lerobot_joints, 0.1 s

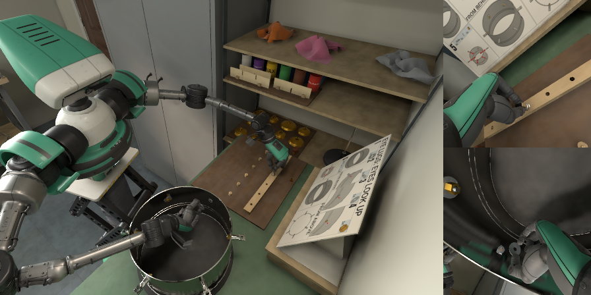R joints 93 65 -110 116 123 -29 126, 439 -56 113, 21 98 0, 1 -1 -100, 11, tips 17 28 107, 18 64 108, 6 44 68, -10 42 60, -22 40 54. L joints 73 40 -68 66 70 -56 6, 659 236 68, -1 0 -100, -95 32 1, 0, tips 14 -34 125, 17 -49 125, 7 -44 68, -9 -40 60, -21 -40 54. Torso joints 345. Base. Camera 659 -493 833, -23 70 -68, 95 31 0
{"right_j1.pos": 92.6, "right_j2.pos": 64.8, "right_j3.pos": -109.6, "right_j4.pos": 116.5, "right_j5.pos": 123.5, "right_j6.pos": -29.3, "right_j7.pos": 125.6, "right_grip.pos": 11, "right_thumb_x.pos": 16.6, "right_thumb_y.pos": 28.3, "right_thumb_z.pos": 106.6, "right_index_x.pos": 17.6, "right_index_y.pos": 64.3, "right_index_z.pos": 107.6, "right_middle_x.pos": 6.1, "right_middle_y.pos": 44.0, "right_middle_z.pos": 67.5, "right_ring_x.pos": -9.8, "right_ring_y.pos": 41.7, "right_ring_z.pos": 59.7, "right_little_x.pos": -21.7, "right_little_y.pos": 39.9, "right_little_z.pos": 54.3, "left_j1.pos": 73.1, "left_j2.pos": 39.8, "left_j3.pos": -68.4, "left_j4.pos": 66.1, "left_j5.pos": 69.6, "left_j6.pos": -55.8, "left_j7.pos": 5.6, "left_grip.pos": 0, "left_thumb_x.pos": 14.0, "left_thumb_y.pos": -33.9, "left_thumb_z.pos": 124.5, "left_index_x.pos": 17.0, "left_index_y.pos": -49.1, "left_index_z.pos": 124.8, "left_middle_x.pos": 6.6, "left_middle_y.pos": -43.7, "left_middle_z.pos": 67.5, "left_ring_x.pos": -9.4, "left_ring_y.pos": -40.3, "left_ring_z.pos": 59.9, "left_little_x.pos": -20.6, "left_little_y.pos": -39.7, "left_little_z.pos": 54.2, "t1.pos": 345.0, "forward.pos": 0.0, "left.pos": 0.0, "turn_left.pos": 0.0}

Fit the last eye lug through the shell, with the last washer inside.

{"right_j1.pos": 92.6, "right_j2.pos": 64.9, "right_j3.pos": -109.6, "right_j4.pos": 116.5, "right_j5.pos": 123.5, "right_j6.pos": -29.3, "right_j7.pos": 125.6, "right_grip.pos": 8, "right_thumb_x.pos": 16.2, "right_thumb_y.pos": 29.2, "right_thumb_z.pos": 105.8, "right_index_x.pos": 18.6, "right_index_y.pos": 60.3, "right_index_z.pos": 105.6, "right_middle_x.pos": 6.1, "right_middle_y.pos": 44.0, "right_middle_z.pos": 67.6, "right_ring_x.pos": -9.9, "right_ring_y.pos": 41.7, "right_ring_z.pos": 59.7, "right_little_x.pos": -21.4, "right_little_y.pos": 39.9, "right_little_z.pos": 54.5, "left_j1.pos": 73.3, "left_j2.pos": 40.0, "left_j3.pos": -68.3, "left_j4.pos": 66.6, "left_j5.pos": 69.6, "left_j6.pos": -56.2, "left_j7.pos": 5.8, "left_grip.pos": 0, "left_thumb_x.pos": 17.0, "left_thumb_y.pos": -50.0, "left_thumb_z.pos": 119.5, "left_index_x.pos": 18.0, "left_index_y.pos": -42.1, "left_index_z.pos": 121.8, "left_middle_x.pos": 6.6, "left_middle_y.pos": -43.7, "left_middle_z.pos": 64.5, "left_ring_x.pos": -10.4, "left_ring_y.pos": -41.3, "left_ring_z.pos": 56.9, "left_little_x.pos": -20.5, "left_little_y.pos": -39.7, "left_little_z.pos": 52.2, "t1.pos": 345.0, "forward.pos": 0.0, "left.pos": 0.0, "turn_left.pos": 0.0}
